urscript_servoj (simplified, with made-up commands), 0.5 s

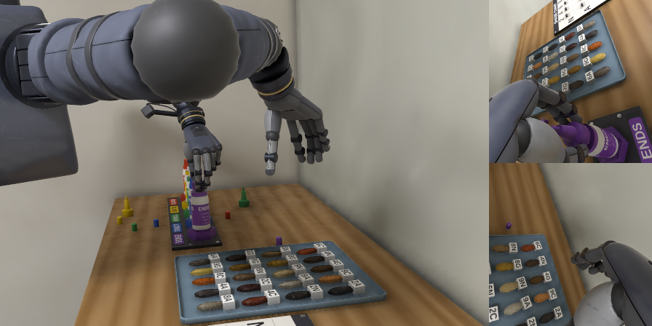R joints 90 94 -86 136 -105 60 -150, 406 -315 237, 0 0 -100, 95 30 0, 96, tips 15 -12 123, 21 106 124, 4 106 125, -13 107 122, -28 104 102. L joints 91 37 -105 102 117 -49 -52, 451 48 140, 0 0 -100, 22 97 0, 22, tips 16 -26 125, 24 -62 125, 6 -63 125, -10 -43 56, -22 -42 51. Torso joints 763. Base. Camera -173 -949 395, 60 78 -18, 79 -61 -5
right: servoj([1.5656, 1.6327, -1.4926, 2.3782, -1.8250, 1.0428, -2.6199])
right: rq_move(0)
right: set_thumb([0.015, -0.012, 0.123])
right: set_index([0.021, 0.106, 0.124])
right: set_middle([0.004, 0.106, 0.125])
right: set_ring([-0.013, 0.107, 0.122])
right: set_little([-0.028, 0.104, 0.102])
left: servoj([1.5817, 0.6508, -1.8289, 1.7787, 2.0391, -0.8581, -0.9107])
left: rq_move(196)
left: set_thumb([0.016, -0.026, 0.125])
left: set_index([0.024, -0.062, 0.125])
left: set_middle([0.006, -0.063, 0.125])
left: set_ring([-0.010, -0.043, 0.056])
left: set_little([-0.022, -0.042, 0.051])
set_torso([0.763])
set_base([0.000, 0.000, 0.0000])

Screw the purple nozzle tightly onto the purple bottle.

right: servoj([1.5705, 1.6295, -1.4871, 2.3754, -1.8163, 1.0510, -2.6217])
left: servoj([1.5174, 0.3538, -1.7366, 1.3901, 2.1895, -1.5351, -1.8389])
left: rq_move(236)
left: set_thumb([0.017, -0.047, 0.119])
left: set_index([0.022, -0.051, 0.122])
left: set_middle([0.006, -0.054, 0.122])
left: set_ring([-0.011, -0.042, 0.056])
set_torso([0.761])
set_base([0.000, 0.000, -0.0002])
